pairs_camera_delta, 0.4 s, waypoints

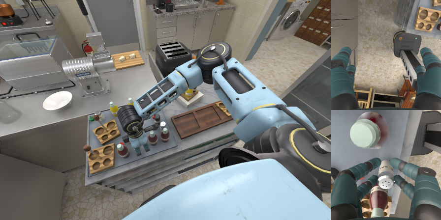R -111 163 558, 0 61 79, 43 71 -56, 14, tips 19 -15 129, 19 15 128, -19 22 131, -19 -21 131. L -464 149 207, 0 61 79, 87 -39 31, 112, tips 19 66 131, 19 -66 131, -19 -66 131, -19 66 131. Base. Head -30 52. Camera 612, 0 -61 -79

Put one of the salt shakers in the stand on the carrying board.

R: position x=+11 y=-47 z=-51 grip=-8 thumb thumb_x=+0 thumb_y=+3 thumb_z=+0 index index_x=+0 index_y=-5 index_z=-1 middle middle_x=+0 middle_y=-13 middle_z=-4 ring ring_x=+0 ring_y=+12 ring_z=-4 | L: position x=+0 y=+0 z=+0 rotation rx=+0.0 ry=-0.1 rz=+0.0 | base forward=+0 left=+0 turn_left=+0.0 | head pan=+0.1 tilt=+0.0
